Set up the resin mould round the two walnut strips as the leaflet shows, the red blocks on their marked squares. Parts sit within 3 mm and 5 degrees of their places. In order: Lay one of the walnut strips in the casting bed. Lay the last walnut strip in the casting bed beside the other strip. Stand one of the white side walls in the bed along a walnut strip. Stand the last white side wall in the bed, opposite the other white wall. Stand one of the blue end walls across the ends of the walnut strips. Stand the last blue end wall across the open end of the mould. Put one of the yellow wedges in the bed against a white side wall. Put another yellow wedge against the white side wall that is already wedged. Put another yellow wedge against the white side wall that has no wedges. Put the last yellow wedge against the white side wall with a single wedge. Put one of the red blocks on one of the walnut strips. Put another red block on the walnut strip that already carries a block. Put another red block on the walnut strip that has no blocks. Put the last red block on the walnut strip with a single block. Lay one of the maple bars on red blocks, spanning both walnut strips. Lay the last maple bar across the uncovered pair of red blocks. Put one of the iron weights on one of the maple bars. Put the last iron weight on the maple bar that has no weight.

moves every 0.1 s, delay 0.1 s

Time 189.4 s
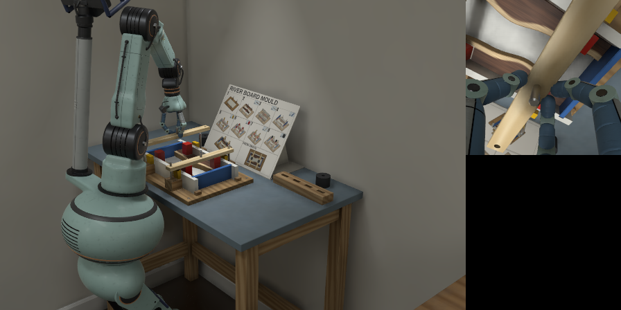C522 R441701788506600492436510576024t500472647i510512642m490512642e424586726

R494508508
R498505503
R500503500
Ri495488495m506489495
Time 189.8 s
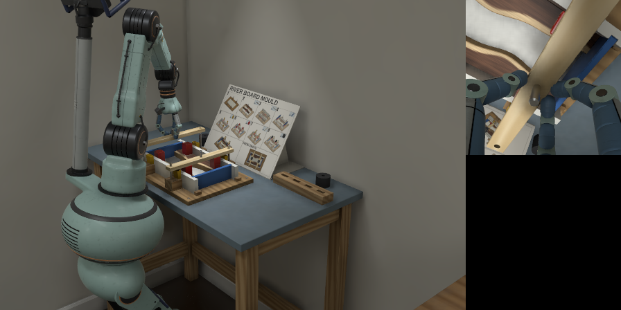C522 R438704791506600493436509576024t500472647i510512642m490512642e424587729

hold
hold
R500501500
R499502501500499499500
R499504501499499499500
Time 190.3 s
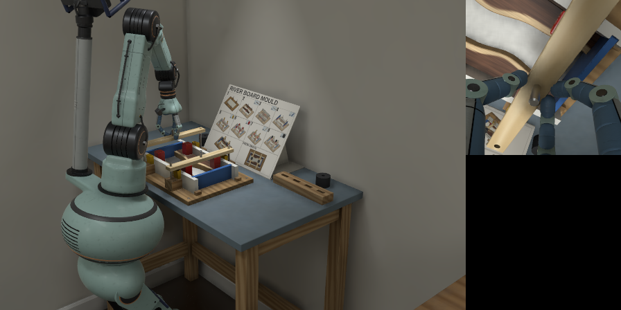C522 R438705791506600493436509576024t500472647i510512642m490512642e424587729

R499505500
R500505500
R500505500
R500505500
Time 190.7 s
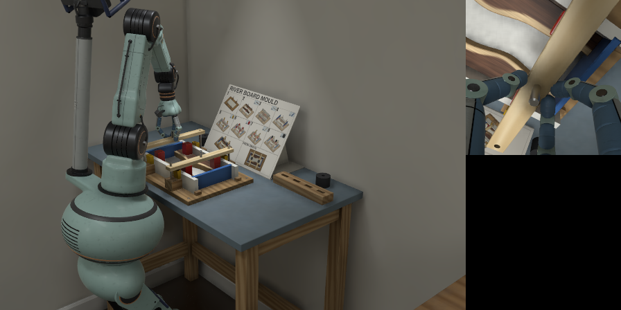C522 R438707791506600492435510576024t500472647i510512642m490512642e425588731

R500506500
R500506500
R500505500
R500505500i496487495m505488495
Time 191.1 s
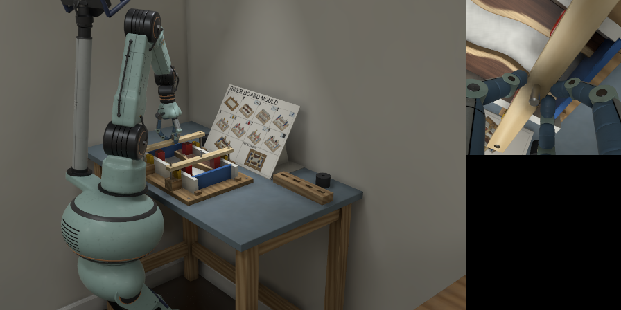C522 R438709791506600492436510576024t500472647i510512642m490512642e425588733

R500505500
R500505500
R500506500
R500505500
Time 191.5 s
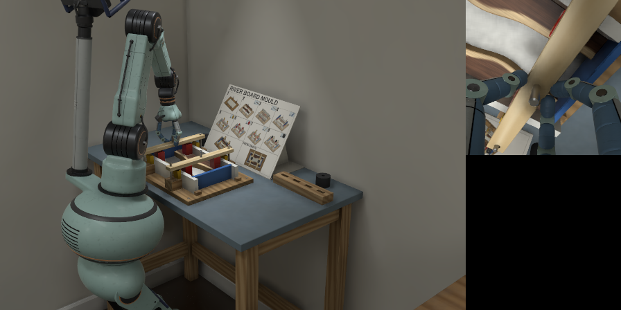C522 R438712791506600492436510576024t500472647i510512642m490512642e425589734

hold
hold
Rt500517494i496489496m505491496
Rt500507498i498495499m502496499
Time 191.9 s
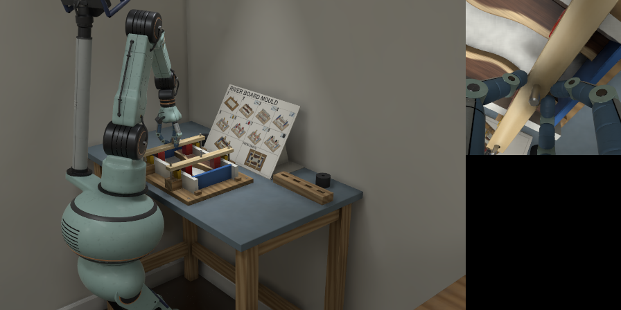C522 R438713791506600492436510576024t500472647i510512642m490512642e425589735

Rt500499500i501500500m499500500
R500498500t500497500i502501500m497501500
R501491500t500496499i504502500m496502500
R501483502500501500500t500487500i520508503m481508503
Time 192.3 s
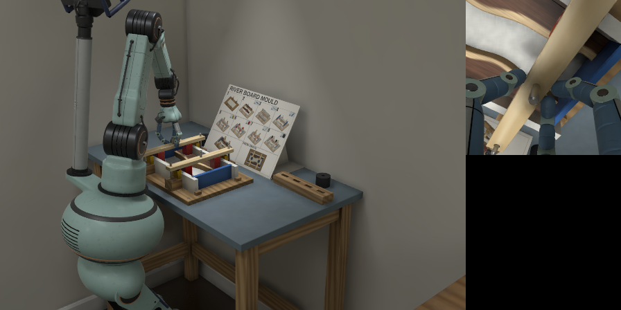C522 R438711791506600492436510576029t500468647i511513642m488513642e425589734

R504475508500504500500t500484500i526510504m476510504
R507469517500509500500t500489500i522508503m478508503
R512473527501522500500i513504501
R516479535501536499500m494502501
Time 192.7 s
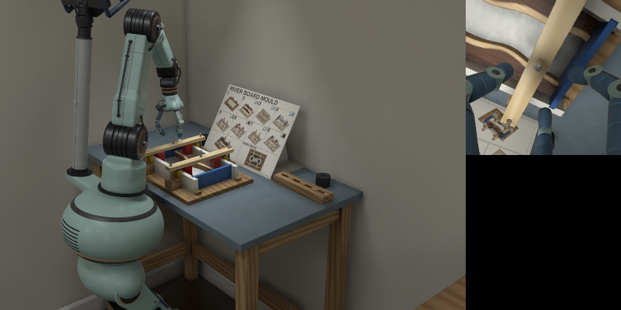C522 R441699798505600492449509586071t500454647i536522646m464522646e425588732

R518485540501542499500i503501501m497501501
R518489541501542499500
R518492541501542499500
R519493543501539499500
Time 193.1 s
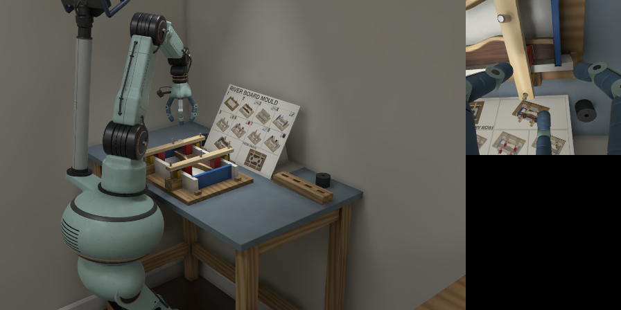C522 R449694815501600491510509599076t500454647i539523647m461523647e429595745

R521493548501526500500
R524493553500512500500
R524494554
R523497552501501499500
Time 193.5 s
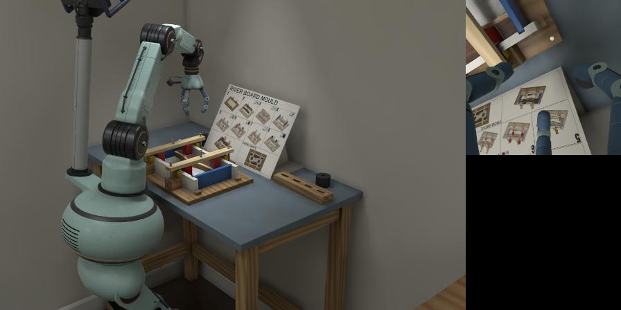C522 R459691837499600490534510593076t500454647i539523647m461523647e435609762

R520505545
R516514538
R513524530
R510533522
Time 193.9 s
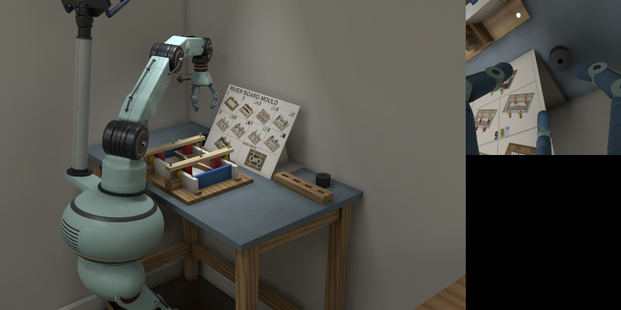C522 R466696854499600491535509593076t500454647i539523647m461523647e439629778

R506542514
R503548508
R501545503
R500536501
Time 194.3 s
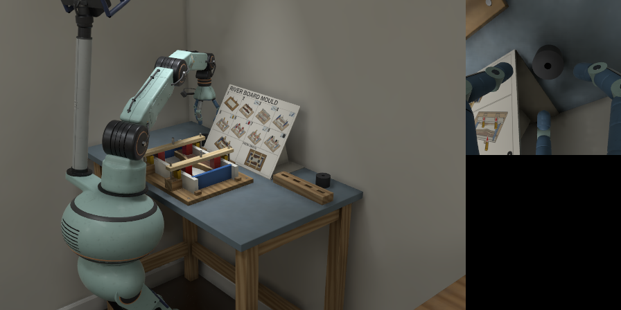C522 R468715858499600491535509593076t500454647i539523647m461523647e441640783

R500524500
R500516500
R500508500
hold
